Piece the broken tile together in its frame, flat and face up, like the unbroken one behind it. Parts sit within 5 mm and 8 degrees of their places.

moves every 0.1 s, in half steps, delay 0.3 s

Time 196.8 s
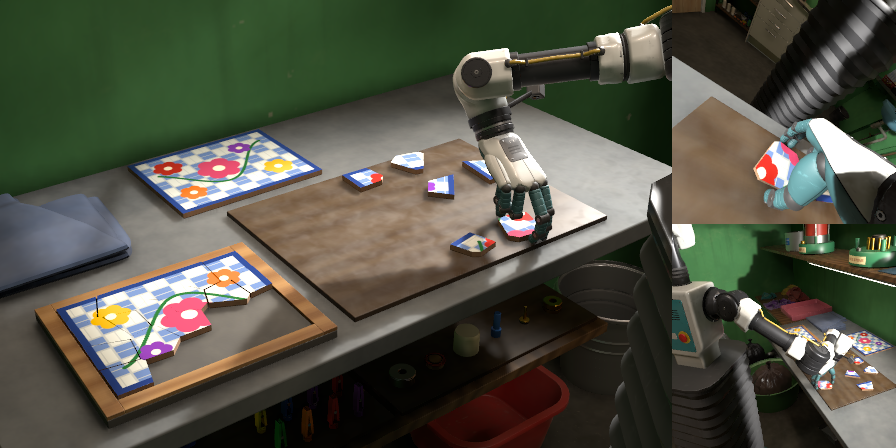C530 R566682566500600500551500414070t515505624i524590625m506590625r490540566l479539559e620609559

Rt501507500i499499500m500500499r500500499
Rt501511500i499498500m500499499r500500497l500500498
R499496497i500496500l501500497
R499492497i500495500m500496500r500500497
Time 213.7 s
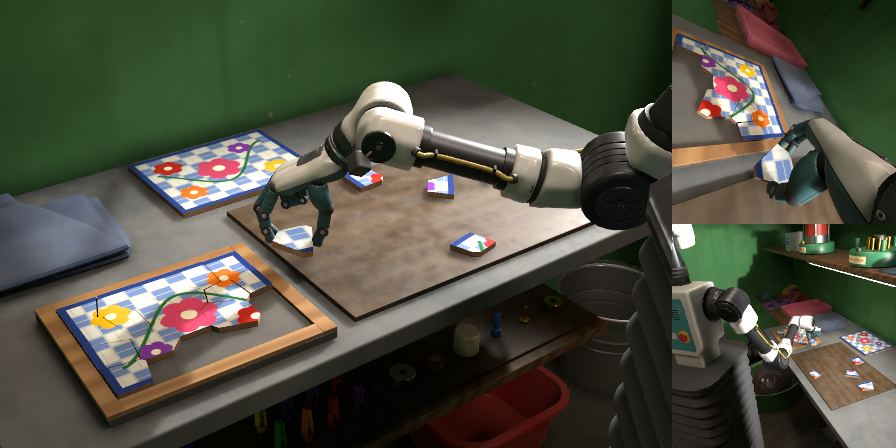C530 R475671528489599501401489511049t515514624i524579626m506577625r490543556l478542551e580638504

R436502377502496505500
R445502392500496504500
R456504412500496504500
R470504440
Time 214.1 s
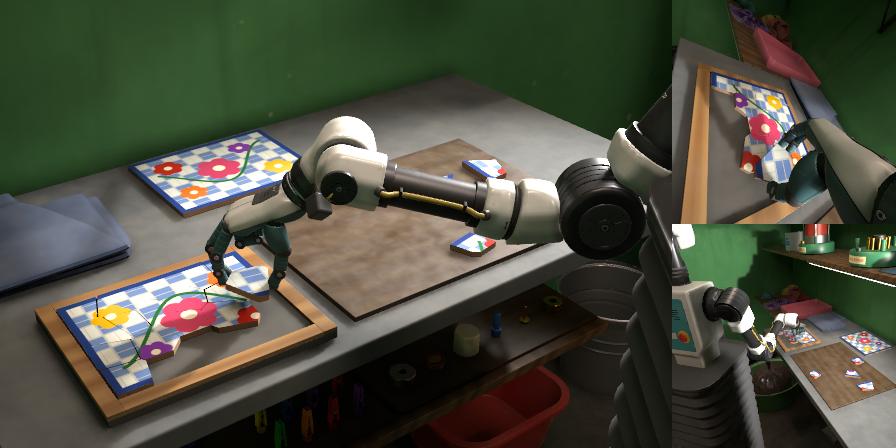C530 R463672506486599501401486508049t515514624i524579626m506577625r490543556l478542551e569633485

R482504461501498503500
R493500482
hold
hold
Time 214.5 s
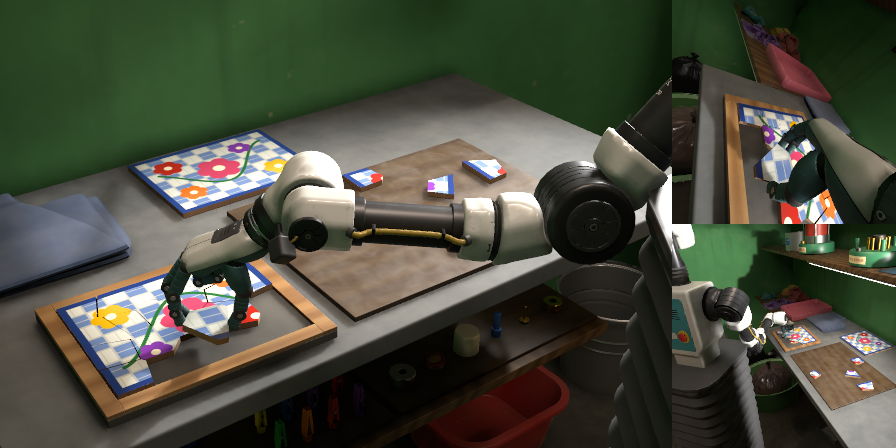C530 R454674489484599501401484506049t515514624i524579626m506577625r490543556l478542551e564629477

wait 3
R502498501
hold
hold
R501496498
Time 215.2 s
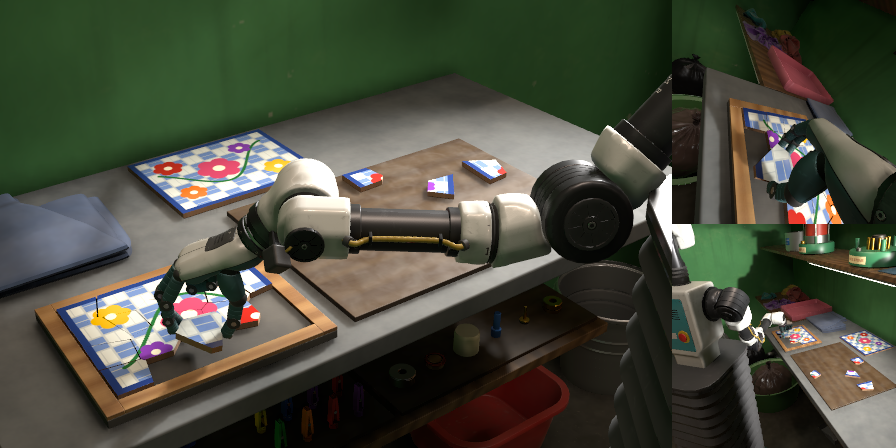C530 R453674488484599501402484505049t515514624i524579626m506577625r490543556l478542551e564628477

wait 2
R499502497
R499508497
R499512497
R501514498
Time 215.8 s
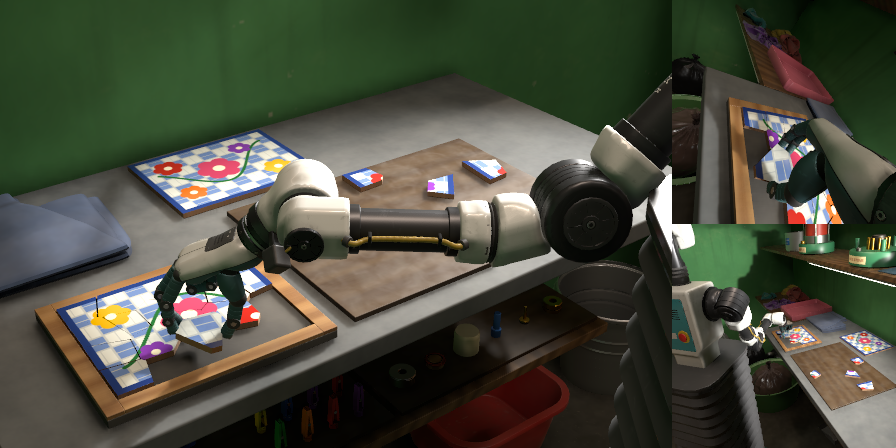C530 R453675488484599501402484505049t515514624i524579626m506577625r490543556l478542551e564628477

R501510498
R501508498
hold
R503498499
